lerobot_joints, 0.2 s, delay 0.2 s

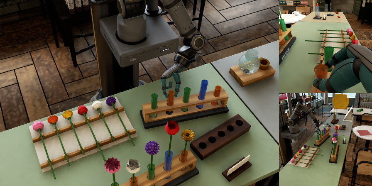R joints 2 24 27 124 100 -69 20, 471 -11 129, 67 -19 -71, -26 -97 2, 10, tips 13 24 104, 12 57 106, 5 38 55. Torso joints 492. Base. Camera 1194 -455 1102, -60 26 -75, 40 92 0
{"j1.pos": 2.0, "j2.pos": 24.5, "j3.pos": 26.8, "j4.pos": 124.5, "j5.pos": 99.9, "j6.pos": -68.5, "j7.pos": 20.2, "grip.pos": 13, "thumb_x.pos": 12.6, "thumb_y.pos": 24.4, "thumb_z.pos": 104.3, "index_x.pos": 12.2, "index_y.pos": 57.0, "index_z.pos": 105.5, "middle_x.pos": 5.5, "middle_y.pos": 37.6, "middle_z.pos": 55.3, "t1.pos": 492.2, "forward.pos": 0.0, "left.pos": 0.0, "turn_left.pos": 0.0}

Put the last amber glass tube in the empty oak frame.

{"j1.pos": 0.9, "j2.pos": 29.1, "j3.pos": 25.4, "j4.pos": 124.2, "j5.pos": 96.7, "j6.pos": -68.4, "j7.pos": 24.6, "grip.pos": 11, "thumb_x.pos": 12.6, "thumb_y.pos": 24.3, "thumb_z.pos": 104.3, "index_x.pos": 12.2, "index_y.pos": 56.4, "index_z.pos": 105.5, "middle_x.pos": 5.4, "middle_y.pos": 37.2, "middle_z.pos": 55.6, "t1.pos": 492.3, "forward.pos": 0.1, "left.pos": 0.1, "turn_left.pos": 0.0}
